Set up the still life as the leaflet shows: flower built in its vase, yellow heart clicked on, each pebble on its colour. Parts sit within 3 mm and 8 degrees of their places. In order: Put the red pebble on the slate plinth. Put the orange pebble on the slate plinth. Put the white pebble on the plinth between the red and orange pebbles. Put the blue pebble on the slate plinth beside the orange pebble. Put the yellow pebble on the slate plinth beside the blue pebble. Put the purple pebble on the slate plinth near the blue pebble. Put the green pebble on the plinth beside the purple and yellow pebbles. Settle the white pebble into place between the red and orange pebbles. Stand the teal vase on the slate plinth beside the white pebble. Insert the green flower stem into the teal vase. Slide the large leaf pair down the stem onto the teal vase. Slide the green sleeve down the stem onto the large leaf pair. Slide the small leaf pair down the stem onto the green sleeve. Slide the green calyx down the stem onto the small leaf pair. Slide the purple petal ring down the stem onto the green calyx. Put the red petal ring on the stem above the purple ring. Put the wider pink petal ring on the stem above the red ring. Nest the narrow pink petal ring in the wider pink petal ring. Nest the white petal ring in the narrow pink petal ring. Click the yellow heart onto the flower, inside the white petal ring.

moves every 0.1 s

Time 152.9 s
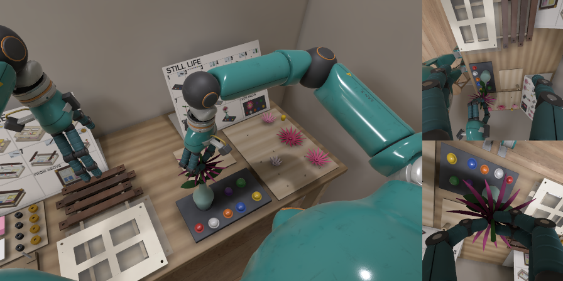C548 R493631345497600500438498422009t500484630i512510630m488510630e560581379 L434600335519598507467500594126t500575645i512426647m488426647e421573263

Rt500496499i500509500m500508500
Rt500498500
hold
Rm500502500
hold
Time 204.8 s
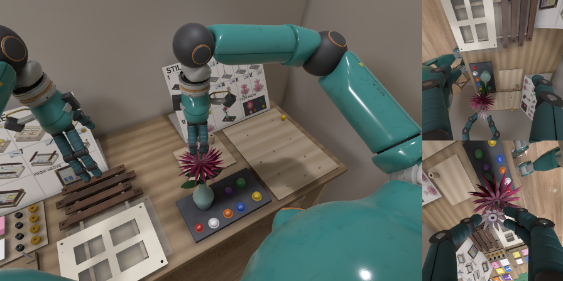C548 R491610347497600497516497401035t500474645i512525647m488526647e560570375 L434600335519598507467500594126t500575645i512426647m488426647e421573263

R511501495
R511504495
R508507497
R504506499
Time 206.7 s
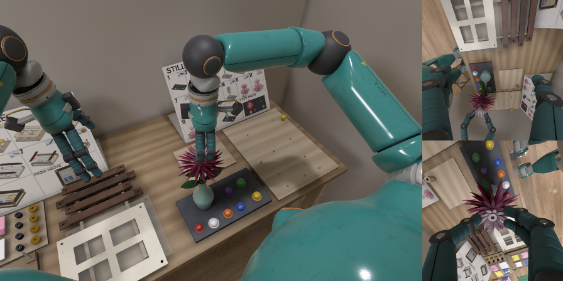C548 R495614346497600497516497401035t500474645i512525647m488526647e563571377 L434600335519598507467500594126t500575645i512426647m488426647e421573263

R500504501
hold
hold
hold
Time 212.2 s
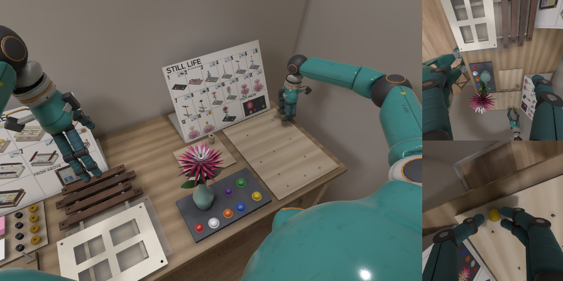C548 R575678444500600500518500402024t500479645i512520647m488520647e622606388 L434600335519598507467500594126t500575645i512426647m488426647e421573263

Rt500505500i500495500m500495500
Rt500505500i500494500m500495500
Rt500505500i500494500m500495500
Rt500505500i500494500m500495500
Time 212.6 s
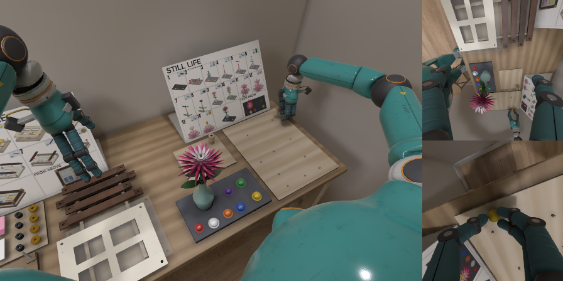C548 R575678444500600500518500402013t500485645i512514647m488514647e622606388 L434600335519598507467500594126t500575645i512426647m488426647e421573263

Rt500505500i500494500m500495500
Rt500501499i500498499m500499499
Rt500504498i500496498m500497498
Rt500508496i500494497m500494497
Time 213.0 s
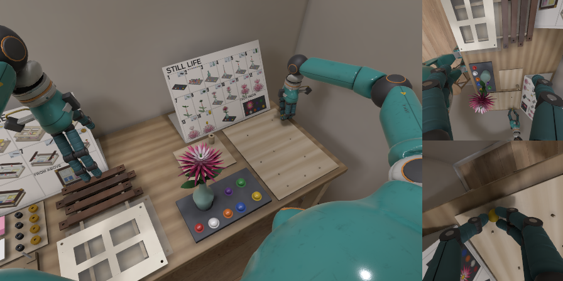C548 R575678444500600500518500402010t500485646i512512647m488513647e622606388 L434600335519598507467500594126t500575645i512426647m488426647e421573263

Rt500509496
Rt500509496i500494497
hold
R500496500t500508497
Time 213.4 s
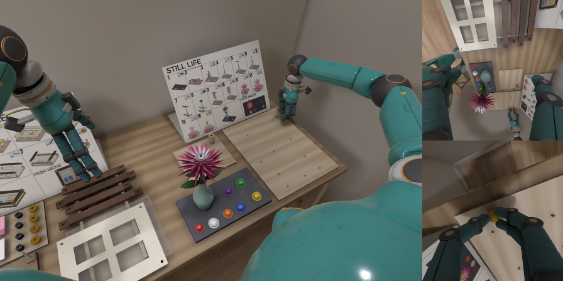C548 R575678444500600500518500402008t500486645i512511646m488512646e622606388 L434600335519598507467500594126t500575645i512426647m488426647e421573263

R500492500i500494498
R500490500
R500492500
R500495500
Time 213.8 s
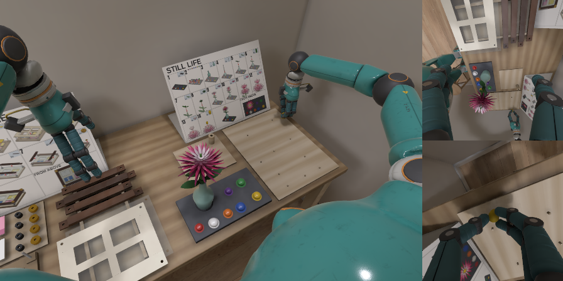C548 R575674444500600500518500402008t500486645i512511646m488512646e622605388 L434600335519598507467500594126t500575645i512426647m488426647e421573263

hold
hold
hold
R500491500
R500481500501501500500
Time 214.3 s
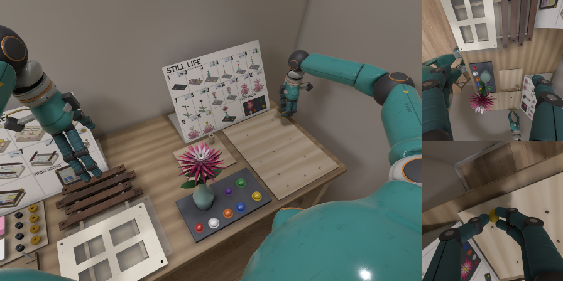C548 R575672444500600500518500402008t500486645i512511646m488512646e622604388 L434600335519598507467500594126t500575645i512426647m488426647e421573263

R499470499e503483499
R498461498e503480498
R496452496501501500500e502478498
R495449493e501478498
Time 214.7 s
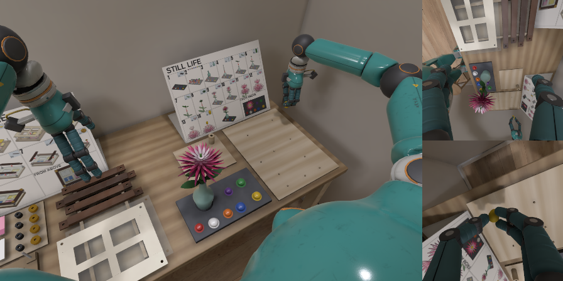C548 R574656443500600501517501401008t500486645i512511646m488512646e624596387 L434601335519598506467500594126t500575645i512426647m488426647e421573263

R491447490
R488451485500501499500
R483453480501501500500
R479459474501501500500
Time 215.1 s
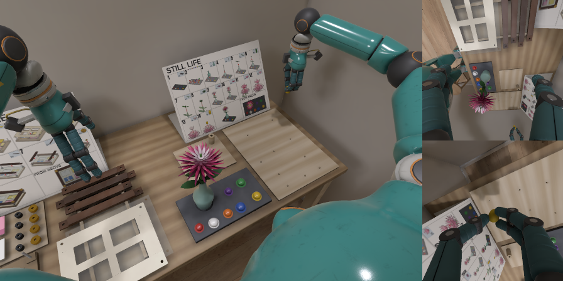C548 R569634437501600503516503401008t500486645i512511646m488512646e623587386 L434600335519598507467500594126t500575645i512426647m488426647e421573263

R473470468
R468479463
R466486460500501500500e489490501
R466490459501501500500
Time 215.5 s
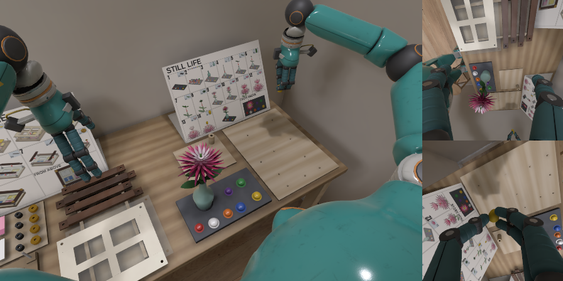C548 R556624422501600504514504401008t500486645i512511646m488512646e620583386 L434601335519598507467500594126t500575645i512426647m488426647e421573263

R466491458
R465491458500501500500
R465491459500501500500
R465491459500501500500e472492502
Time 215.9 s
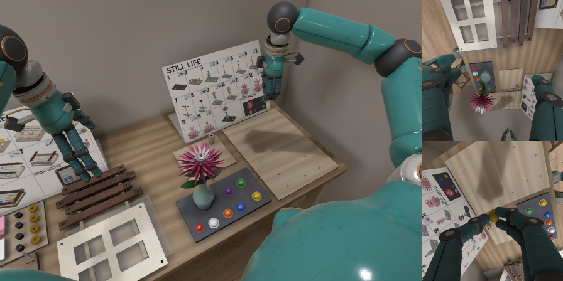C548 R541620404502600506513506401008t500486645i512511646m488512646e611581387 L434600335519598507467500594126t500575645i512426647m488426647e421573263

R465491459501501500500e470489500
R466491459e467490499
R466490458e467483495
R466491459500501500500e465480492
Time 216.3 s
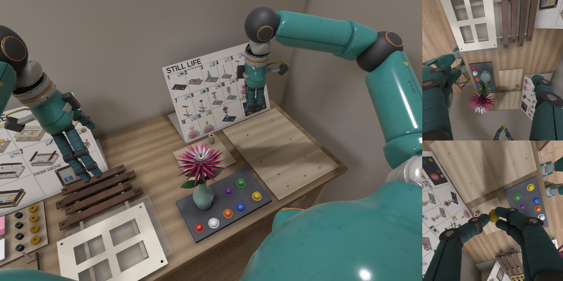C548 R526616386502600507512507401008t500486645i512511646m488512646e597575387 L434600335519598507467500594126t500575645i512426647m488426647e421573263

R465490459501501500500e462482490
R466492459e460487489
R466490459501501500500
R466491458
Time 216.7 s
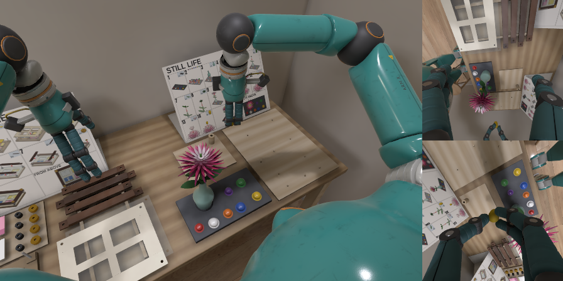C548 R511612369503600509511508401008t500486645i512511646m488512646e580568382 L434600335519598507467500594126t500575645i512426647m488426647e421573263

R466491458
R466492459501501500500
R469494463e464490477
R473497467e470492478
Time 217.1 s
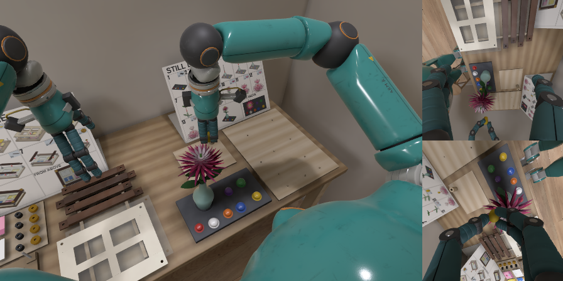C548 R496609351504599510510510401008t500486645i512511646m488512646e562564373 L433600335519598507467500594126t500575645i512426647m488426647e421573263

R480501476
R487504485
R494503494
hold
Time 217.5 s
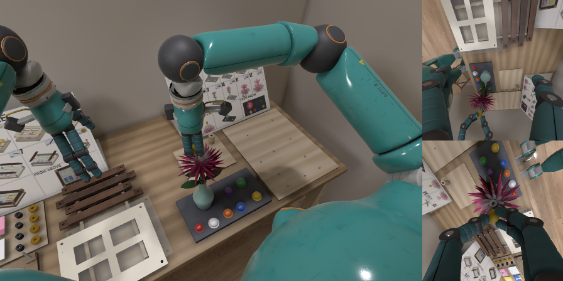C548 R490610344504599510510510401008t500486645i512511646m488512646e555564368 L434600335519598507467500594126t500575645i512426647m488426647e421573263

R500500500
hold
hold
hold
R505502502
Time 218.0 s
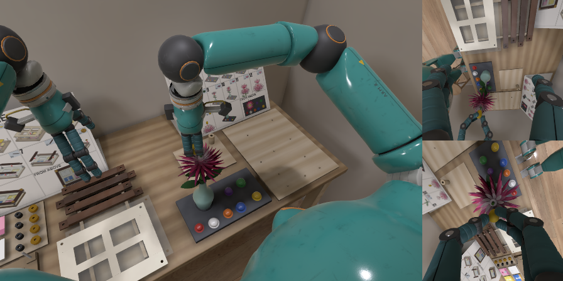C548 R490610344503599510510510401008t500486645i512511646m488512646e555564368 L434600335519598507467500594126t500575645i512426647m488426647e421573263

R508504504501500500500
R507507504
R504508502
R502506501
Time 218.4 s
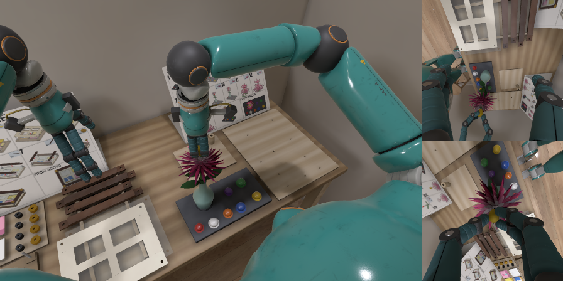C548 R492613345503599511510511401008t500486645i512511646m488512646e557565370 L434600335519598507467500594126t500575645i512426647m488426647e421573263

hold
hold
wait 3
R501500499
R501502499
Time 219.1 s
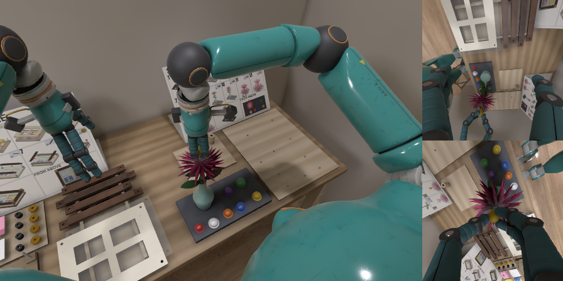C548 R493613345503599511510511401008t500486645i512511646m488512646e557566371 L434600335519598507467500594126t500575645i512426647m488426647e421573263

R500503500
R500503501
R500502500
hold
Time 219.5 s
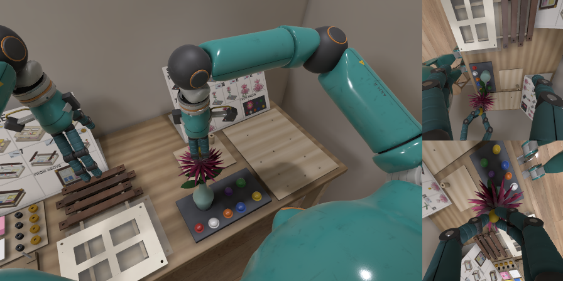C548 R493614345503599511510511401008t500486645i512511646m488512646e557566371 L434600335519598507467500594126t500575645i512426647m488426647e421573263

R500501500
hold
hold
R500502500t500513494i500490496m500491497
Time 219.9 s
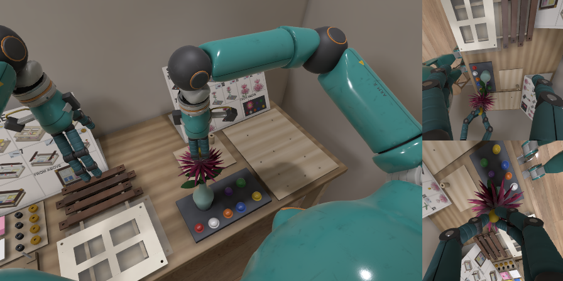C548 R493614345503599511510511401008t500486645i512511646m488512646e557566371 L434600335519598507467500594126t500575645i512426647m488426647e421573263

R500504500t500518491i500486494m500487495
R500505500t500518491
R500506500i500486494
R500508500
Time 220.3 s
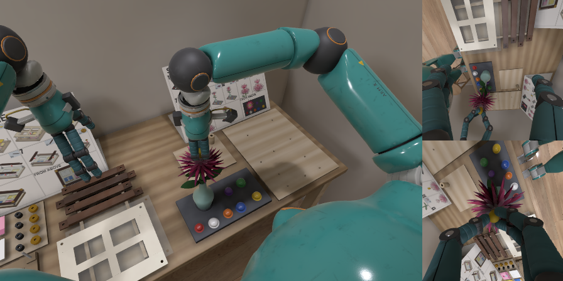C548 R493615345503599511510511401006t500488644i512511646m488511646e557567371 L434600335519598507467500594126t500575645i512426647m488426647e421573263

R500509500
hold
hold
Rt500517492m500487494
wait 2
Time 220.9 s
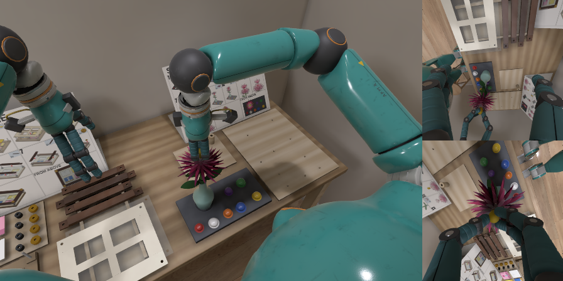C548 R493615345502599511509511401006t500488644i512511646m488511645e557567372 L434601335519598507467500594126t500575645i512426647m488426647e421573263

R500511501t500520490i500484493m500485493
R500514501t500521490i500483493m500484493
hold
hold
hold
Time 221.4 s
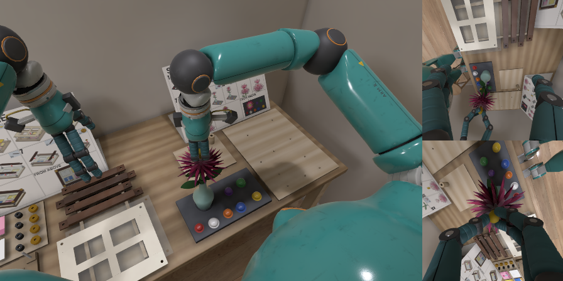C548 R493616345502599511509511401006t500488644i512511646m488511645e557567372 L434600335519598507467500594126t500575645i512426647m488426647e421573263

R500509501t500517492i500486494m500487495
R500505500t500514494i500488496m500489496
R500502500t500512495i500490496m500491497e501497499
R500500500t500511496i500491497m500492497
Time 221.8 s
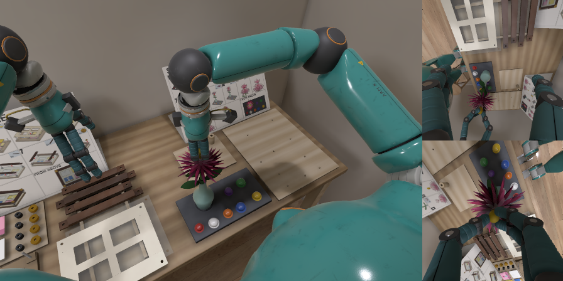C548 R493615345503599511510511401007t500487644i512511646m488511646e557567371 L434601335519598507467500594126t500575645i512426647m488426647e421573263

Rt500510497i500492497
Rt500509497m500493498
Ri500492497
Rm500494498
Rt500508497i500493498
hold
Rt500506498i500495498m500495498
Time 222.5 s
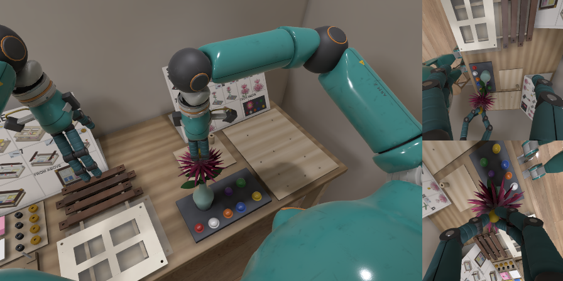C548 R493615345503599511510511401007t500487645i512511647m488511646e557566371 L434600335519598507467500594126t500575645i512426647m488426647e421573263

R500501501t500502499i500498499m500498499
Rt500499500i500501500m500501500
Rt500498500i500502500m500502500
R500501500t500498500m500502500
hold
R500499500
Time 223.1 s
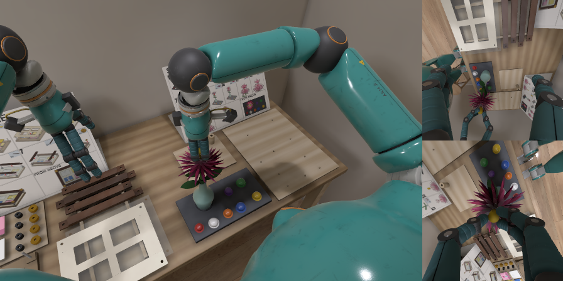C548 R493615345503599511510511401012t500484645i512514647m488514646e557566371 L434600335519598507467500594126t500575645i512426647m488426647e421573263

R500492500i500501500
R500484500
R500481500i500502500m500501500
R500483500
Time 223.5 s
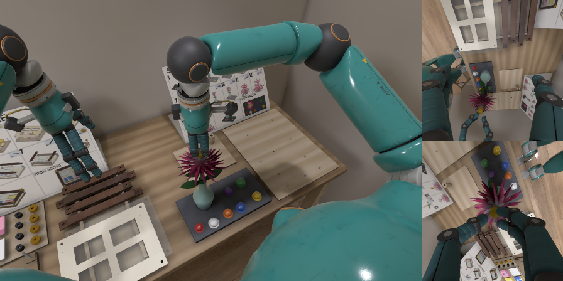C548 R493610345503599511510511401013t500484645i512514647m488514646e558564370 L434600335519598507467500594126t500575645i512426647m488426647e421573263

R500489500
Rm500501500
Rt500499500
hold
R501500500t500495500i500504500m500505500
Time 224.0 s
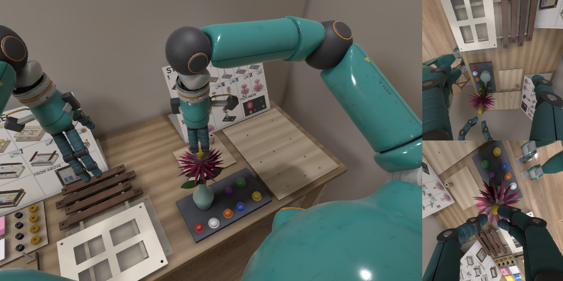C548 R493607345503599511510511401015t500483645i512516647m488515646e558563369 L434600335519598507467500594126t500575645i512426647m488426647e421573263

R506495498t500487500i500513500m500513500
R514490497t500480500i500520500m500521500e515485500
R527492494t500475500i500526500m500525500e525479502
R539497492t500473500i500528500m500527500
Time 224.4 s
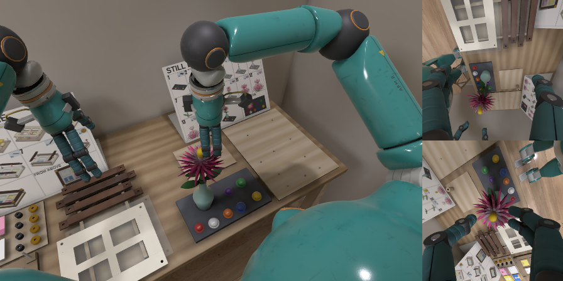C548 R501604343503599511510511401060t500461645i512538647m488537647e563557370 L433600335519598507467500594126t500575645i512426647m488426647e421573263

R544500491t500472500i500528499m500528500
R542501492t500473500i500528499m500529500
R534500494t500478500i500523499m500523499
R524500495m500515499
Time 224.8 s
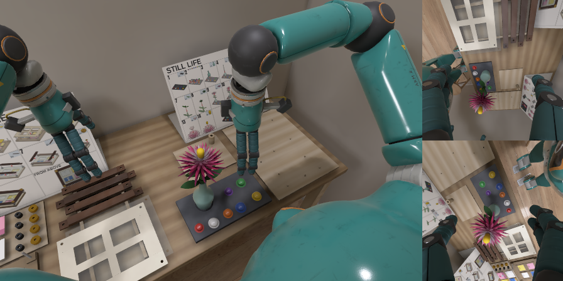C548 R518604340503599511510511401124t500429646i512570647m488570647e576556374 L434600335519598507467500594126t500575645i512426647m488426647e421573263

R513500497t500493500
Ri500502500m500502500
hold
hold
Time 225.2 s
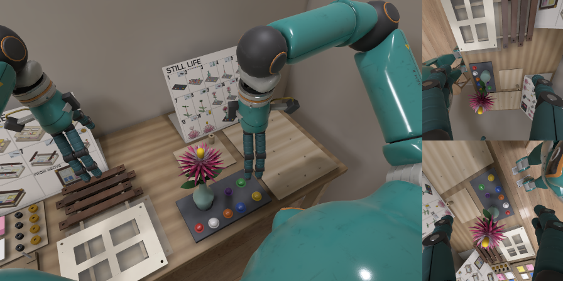C548 R520604340503599511510511401126t500425646i512574646m488574647e579556375 L434600335519598507467500594126t500575645i512426647m488426647e421573263

hold
hold
hold
hold
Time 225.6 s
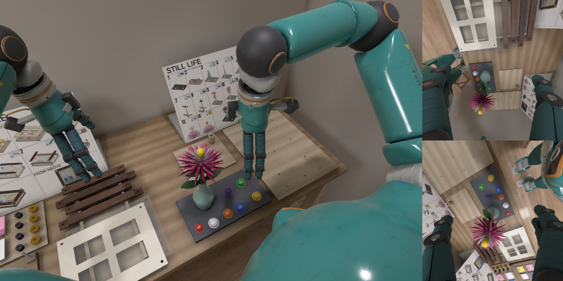C548 R520604340503599511510511401126t500425646i512574646m488574647e579556375 L434600335519598507467500594126t500575645i512426647m488426647e421573263

hold
hold
hold
hold
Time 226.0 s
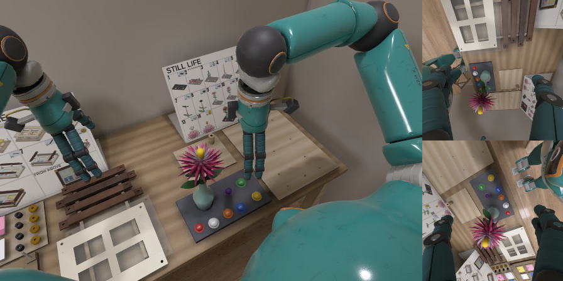C548 R520604340503599511510511401126t500425646i512574646m488574647e579556375 L434600335519598507467500594126t500575645i512426647m488426647e421573263

done
